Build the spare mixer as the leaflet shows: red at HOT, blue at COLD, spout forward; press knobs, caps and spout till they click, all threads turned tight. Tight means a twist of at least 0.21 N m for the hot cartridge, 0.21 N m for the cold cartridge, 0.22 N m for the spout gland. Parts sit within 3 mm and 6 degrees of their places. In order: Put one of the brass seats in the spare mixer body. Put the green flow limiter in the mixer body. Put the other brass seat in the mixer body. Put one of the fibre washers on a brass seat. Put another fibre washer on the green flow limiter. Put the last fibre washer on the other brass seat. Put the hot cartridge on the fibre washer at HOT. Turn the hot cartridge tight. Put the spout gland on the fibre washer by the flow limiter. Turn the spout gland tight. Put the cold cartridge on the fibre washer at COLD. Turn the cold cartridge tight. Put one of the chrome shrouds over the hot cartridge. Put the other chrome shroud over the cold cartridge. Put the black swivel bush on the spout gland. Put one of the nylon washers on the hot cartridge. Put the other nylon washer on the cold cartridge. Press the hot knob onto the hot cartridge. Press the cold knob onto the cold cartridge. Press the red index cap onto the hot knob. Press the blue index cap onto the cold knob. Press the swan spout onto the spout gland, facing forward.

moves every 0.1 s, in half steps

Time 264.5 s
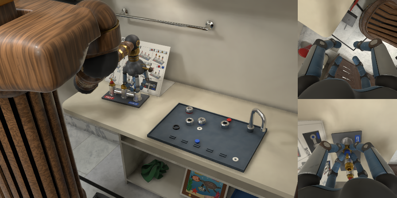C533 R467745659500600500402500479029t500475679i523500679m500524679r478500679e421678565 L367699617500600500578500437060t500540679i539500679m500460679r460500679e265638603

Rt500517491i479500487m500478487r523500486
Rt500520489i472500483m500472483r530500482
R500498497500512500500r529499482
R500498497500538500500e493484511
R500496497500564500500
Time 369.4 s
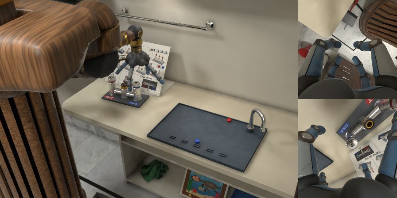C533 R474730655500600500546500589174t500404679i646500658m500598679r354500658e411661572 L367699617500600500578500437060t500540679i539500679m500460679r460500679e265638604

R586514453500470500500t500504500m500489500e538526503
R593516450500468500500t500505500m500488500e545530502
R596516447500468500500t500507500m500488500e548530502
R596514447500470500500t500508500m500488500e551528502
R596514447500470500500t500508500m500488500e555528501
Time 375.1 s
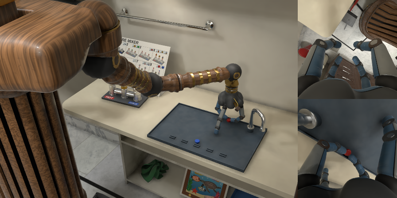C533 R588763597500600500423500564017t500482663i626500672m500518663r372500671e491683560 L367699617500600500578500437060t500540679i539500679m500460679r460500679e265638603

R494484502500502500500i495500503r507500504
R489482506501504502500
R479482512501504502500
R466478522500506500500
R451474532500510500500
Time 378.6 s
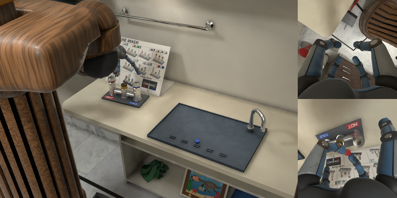C533 R438729675500600499504501600017t500482663i621500674m499519664r379500674e410655574 L367699617500600500578500437060t500540679i539500679m500460679r460500679e265638604

R447504517503508500500
R466506509501504502500
R484508503501502502500
R496506498501502502500
R500504497
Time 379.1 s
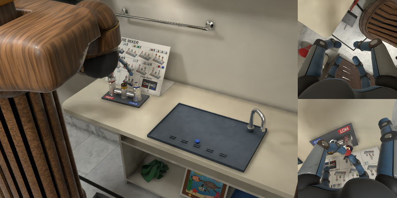C533 R430731678500600500509500600017t500482663i621500674m499519664r379500674e411653575 L367699617500600500578500437060t500540679i539500679m500460679r460500679e265638604

hold
hold
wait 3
R502496496
hold
hold
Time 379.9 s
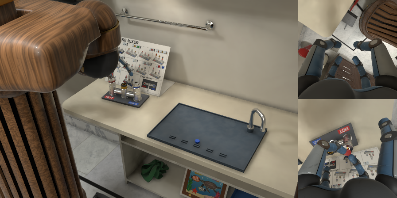C533 R430731678500600500509500600017t500482663i621500674m499519664r379500674e411653575 L367699617500600500578500437060t500540679i539500679m500460679r460500679e265638604

hold
R501506494
R501514494
R502514496
R502506499
R500502497
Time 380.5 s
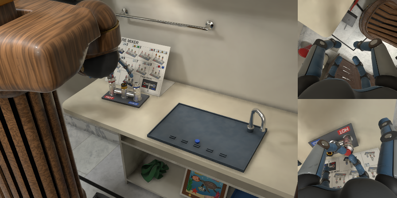C533 R430734678500600500509500600017t500482663i621500674m500519664r379500674e411654575 L367699617500600500578500437060t500540679i539500679m500460679r460500679e265638604

R502502496
hold
hold
Rt500505497i501500499m500492495r498500499
R502500496t500510493i503500498m500484489r496500498
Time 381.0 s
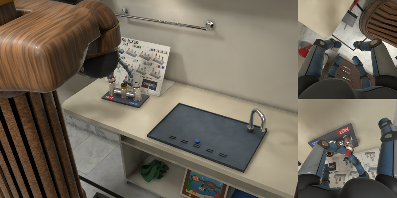C533 R430734678500600500509500600017t500482663i622500674m500519663r378500674e411654575 L367699617500600500578500437060t500540679i539500679m500460679r460500679e265638604

R502504496t500515489i502500499m500477482r498500499
R502510496t500516487i498500501m500476480r503500501
R502516496i495500503r505500503
R502520496i494500503m499475480r505500503
R502522496i495500502r504500502
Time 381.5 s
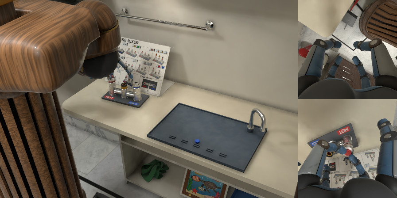C533 R430735678500600501509499600017t500482662i618500676m501519663r381500676e412655575 L367699617500600500578500437060t500540679i539500679m500460679r460500679e265638604

R502522496
R502514496
R502504496e504494505
R502498496e501490504
R501492494
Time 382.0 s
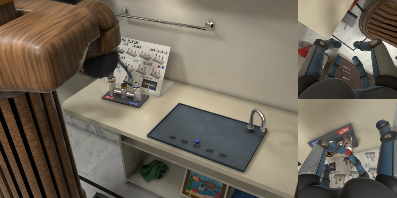C533 R430735678500600500509500600017t500482663i616500677m501518663r384500677e412654575 L367699617500600500578500437060t500540679i539500679m500460679r460500679e265638604

R501488494
hold
R502490496
hold
R502490496
hold
Rt500512490m500481485r501500500
R502494496t500504497m500493496
R502496496t500499500m500501500r499500500
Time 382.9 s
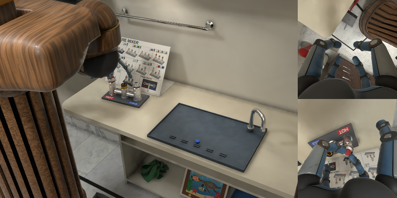C533 R430734678500600500509500600016t500482664i616500677m501518664r385500677e411654575 L367699617500600500578500437060t500540679i539500679m500460679r460500679e265638604

Rm500502500r499500500
Rt500497500m500503500
Rt500496500i505500498m500504500r495500498
Rt500491499i517500491m500508499r484500491
Rt500493499i520500488m499506499r483500490
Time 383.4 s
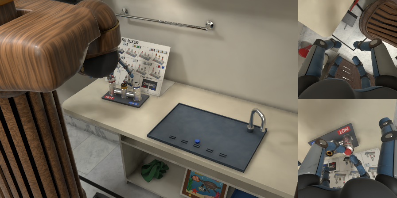C533 R430734678500600500509500600030t500475663i626500672m501524663r373500672e411654575 L367699617500600500578500437060t500540679i539500679m500460679r460500679e265638604

R501500494i519500488r484500489
Rt500499500i513500491r485500489
Ri509500493
R502496496500502500500i505500496r493500494
R508488488500506500500
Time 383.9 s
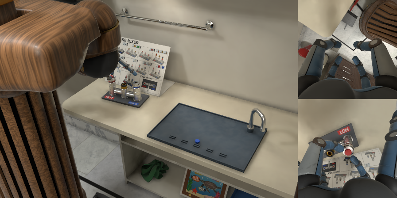C533 R430734678500600500510500600034t500473663i645500658m500527663r356500659e411654575 L367699617500600500578500437060t500540679i539500679m500460679r460500679e265638604

R515480475500512500500
R531482452500520500500i501500499
R544488433500526500500
R554496420499532498500e464532462
R560498412499536498500e467528462
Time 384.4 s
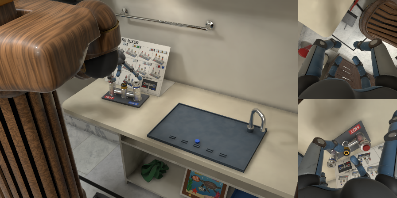C533 R440731662500600501533499595034t500473663i645500659m500527663r355500658e401660566 L367699617500600500578500437060t500540679i539500679m500460679r460500679e265638604

R562498408497536500500e474528465
R562498408497536500500e481528467
R562502408497536500500e484526471
R563500410497536500500e487522474
R565502409496536498500e494520479
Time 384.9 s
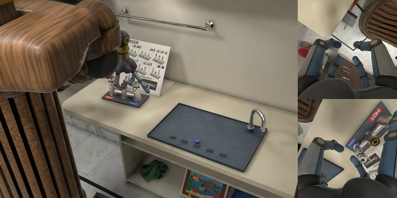C533 R457731638499600501562499578034t500473663i645500659m500527663r355500658e394668556 L367699617500600500578500437060t500540679i539500679m500460679r460500679e265638604

R565504411496536498500e496518483
R566506413497536500500e501518486
R570506415497536500500e507516492
R573508415497536500500e510512497
R573510418497536500500e514512501
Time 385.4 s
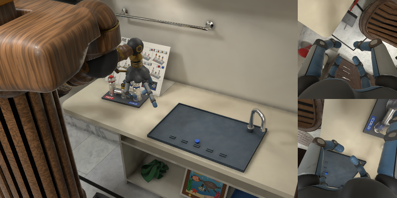C533 R476733615500600501585500553034t500473663i645500659m500527663r355500658e394673552 L367699617500600500578500437060t500540679i539500679m500460679r460500679e265638604

R574512420497536500500e518512506
R575514421499536498500e523512510
R576514423499536498500
R579516426497536500500
R580518427498536501500
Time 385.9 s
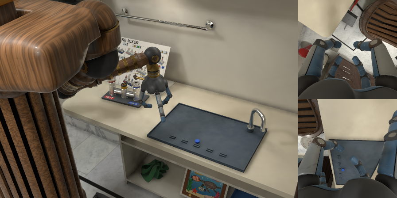C533 R497737595500600500598500521034t500473663i645500659m500527663r355500658e400676554 L367699617500600500578500437060t500540679i539500679m500460679r460500679e265638604

R580520430500536500500
R580520430499534498500
R581522432499534498500e553506527
R582524433499536498500
R582522433500536500500
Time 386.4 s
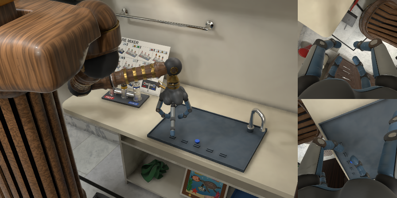C533 R519743577499600500599501487034t500473663i645500659m500527663r355500658e415679561 L367699617500600500578500437060t500540679i539500679m500460679r460500679e265638603

R582524433502534499500
R581524434500534497500
R575522440499532498500
R565520447500530500500
R550520457502522499500
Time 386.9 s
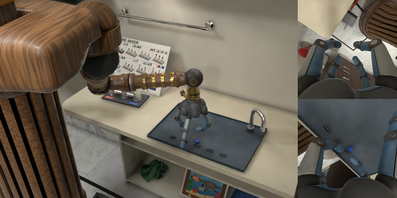C533 R539749561499600500591501457034t500473663i645500659m500527663r355500658e435681566 L367699617500600500578500437060t500540679i539500679m500460679r460500679e265638603

R536518468500516497500
R522514482499510498500
R511510491499506498500
R502506496
R500504497502502499500
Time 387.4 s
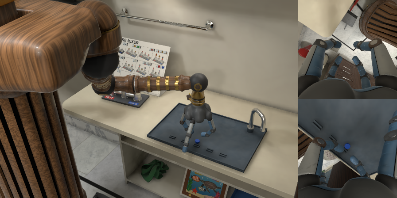C533 R543753558500600500587500451034t500473663i645500659m500527663r355500658e439682567 L367699617500600500578500437060t500540679i539500679m500460679r460500679e265638603

hold
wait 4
R499500498
hold
hold
hold
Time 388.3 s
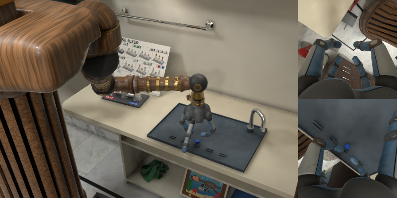C533 R543753558500600500587500451034t500473663i645500659m500527663r355500658e439682567 L367699617500600500578500437060t500540679i539500679m500460679r460500679e265638603

R502510499
R500522497
R500530497
R500532497
R500528497
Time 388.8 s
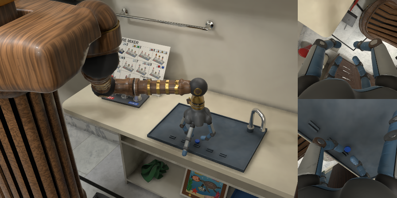C533 R543759558500600500587500451034t500473663i645500659m500527663r355500658e439684565 L367699617500600500578500437060t500540679i539500679m500460679r460500679e265638603

R500524497e502502499
R500518497
R502512499
R502506499
hold
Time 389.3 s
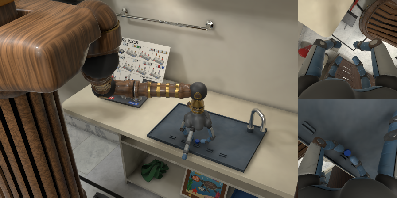C533 R543763558500600500587500451034t500473663i645500659m500527663r355500658e439685564 L367699617500600500578500437060t500540679i539500679m500460679r460500679e265638603

R500500497
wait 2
Rt500503500m500497500
Rt500509500m500491500
Rt500512500m500487500
Rt500503499m500497499
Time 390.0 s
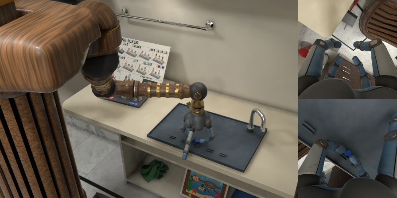C533 R543763558500600500587500451019t500481663i645500659m500519664r355500658e439685564 L367699617500600500578500437060t500540679i539500679m500460679r460500679e265638603

Rt500503498i499500500m500495497r503500503
Rt500503497i495500504m500494495r506500505
Rt500504498i493500506m500494497r508500506
Ri495500504r508500506
Ri497500502r508500506
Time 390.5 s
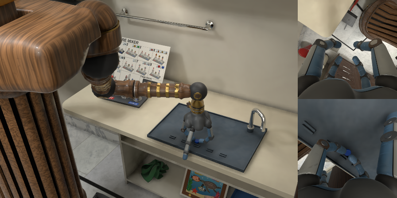C533 R543763558500600500587500451017t500482663i636500666m500518663r362500664e439685564 L367699617500600500578500437060t500540679i539500679m500460679r460500679e265638603

Ri497500502r508500505
Ri497500502r508500505
Ri495500503r508500505
R500494500500498500500
R500486500500496500500i496500503r506500503
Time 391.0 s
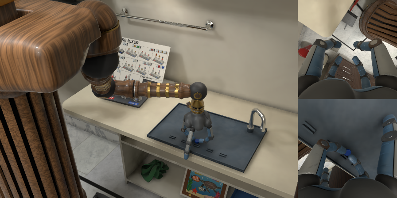C533 R543763558500600500587500451017t500482663i629500670m500518663r374500672e439685564 L367699617500600500578500437060t500540679i539500679m500460679r460500679e265638603

R497482505500494500500i496500502r505500503
R493480513500492500500
R487476529500486500500i500500499
R480470542500482500500i497500501
R473462558500478500500i495500502
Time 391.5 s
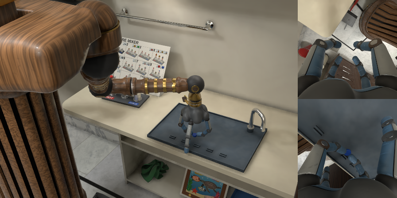C533 R539757564501600500592499461017t500482663i626500672m500518663r379500674e435683565 L367699617500600500578500437060t500540679i539500679m500460679r460500679e265638603

R467456571501474502500
R462452580500470503500
R458452585498468501500
R455452588500468500500e469474510
R455452588501468502500e473472511
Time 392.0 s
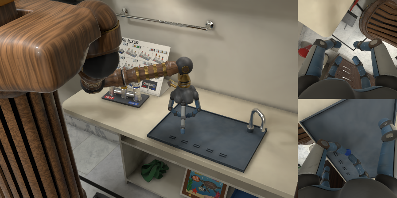C533 R529744587500600500599500488017t500482663i621500674m500518663r379500674e427678567 L367699617500600500578500437060t500540679i539500679m500460679r460500679e265638603

R454454589501466502500e478474510
R453458587500468500500e476478509
R445462588501468502500e475478507
R441466586501468502500e477478506
R439470583503466500500e477478506
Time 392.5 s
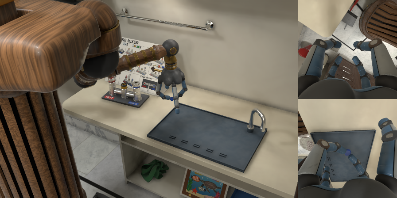C533 R514733612500600499598500520017t500482663i621500674m500518663r379500674e420672569 L367699617500600500578500437060t500540679i539500679m500460679r460500679e265638603

R433476583503466500500e477480503
R431482580500468500500e478482502
R427486578500468500500e481484502
R424490577501468502500e481484502
R420494576501468502500e484484503
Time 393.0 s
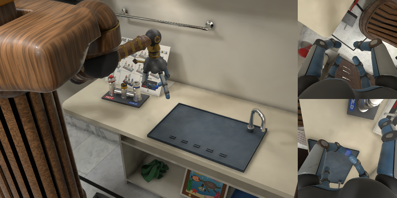C533 R494729634500600499587500549017t500482663i621500674m500518663r379500674e414667569 L367699617500600500578500437060t500540679i539500679m500460679r460500679e265638603

R418498574503466500500e486486501
R420500570503466500500e488484504
R426500565501470502500
R434500559503474503500
R448504544504480502500
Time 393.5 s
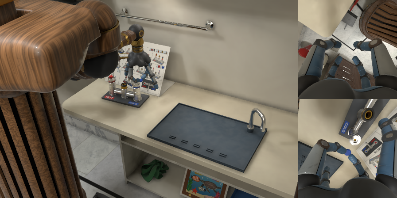C533 R473729654500600499569501572017t500482663i621500674m500518663r379500674e411663570 L367699617500600500578500437060t500540679i539500679m500460679r460500679e265638604

R464506529503486500500
R481508515503490500500
R492508506501494502500
R499506498
R500502497
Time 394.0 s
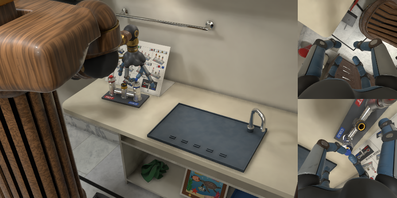C533 R467731659500600499562500578017t500482663i621500674m500518663r379500674e411663571 L367699617500600500578500437060t500540679i539500679m500460679r460500679e265638604

R500500497503500500500
hold
hold
hold
R503500497
hold
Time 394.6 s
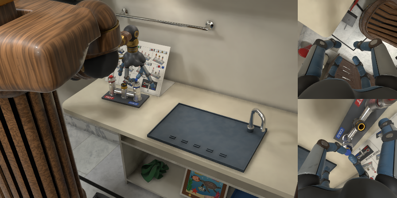C533 R467731659500600500562500578017t500482663i621500674m500518663r379500674e411663570 L367699617500600500578500437060t500540679i539500679m500460679r460500679e265638604

R503498497
R502498496
R502498496
hold
hold
R500506497
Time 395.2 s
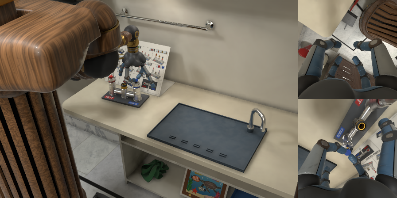C533 R468732659500600500562500578017t500482663i621500674m500518663r379500674e411663570 L367699617500600500578500437060t500540679i539500679m500460679r460500679e265638604

R500514497
R500514497
R500508497
hold
Rt500503498m498494496
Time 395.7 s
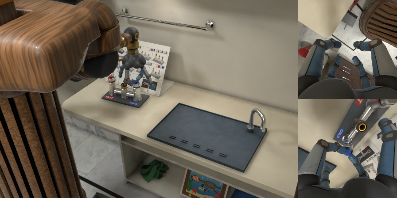C533 R467734659500600500562500578017t500482663i621500674m500518663r379500674e412665570 L367699617500600500578500437060t500540679i539500679m500460679r460500679e265638604

hold
R503500497
hold
hold
Rt500507495i503500499m499489492r497500498
R502502496t500512491m499481485
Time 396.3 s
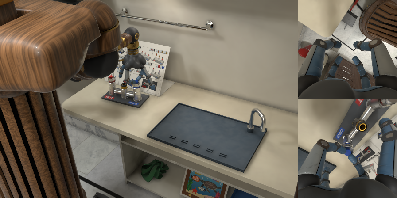C533 R467734659500600500562500578017t500482663i623500673m500518663r378500674e412665570 L367699617500600500578500437060t500540679i539500679m500460679r460500679e265638604

R502506496t500516488i500500501m499476480r501500500
R503512497i495500502r504500502
R503518497i495500503r505500503
R503522497i496500502m499476481r505500503e508500504
R503524497i497500501m500476481
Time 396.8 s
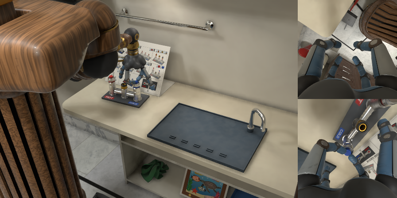C533 R467735659500600501562499578017t500482662i619500676m500518662r382500676e412664570 L367699616500600500578500437060t500540679i539500679m500460679r460500679e265638604

hold
R503516497
R503506497
R503498497
R502492496
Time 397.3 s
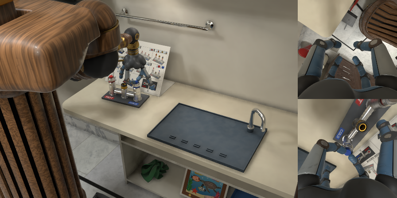C533 R467735659500600500562500578017t500482663i616500676m500518663r384500677e412664570 L367699617500600500578500437060t500540679i539500679m500460679r460500679e265638604

R502492496t500516488i499500501r501500500
R502492496
R503492497
R503492497
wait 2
R503496497t500509494m500487491
R503498497t500501500m500499500
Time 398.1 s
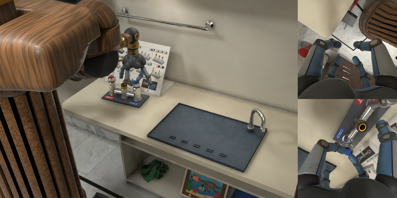C533 R467735659500600500562500578016t500482663i616500677m500518664r385500677e412664570 L367699617500600500578500437060t500540679i539500679m500460679r460500679e265638604

Rt500499500m500501500
Rt500498500m500502500
Rt500497500m500503500
Rt500497500m500504500
Rt500493500i513500493m500508500r487500494
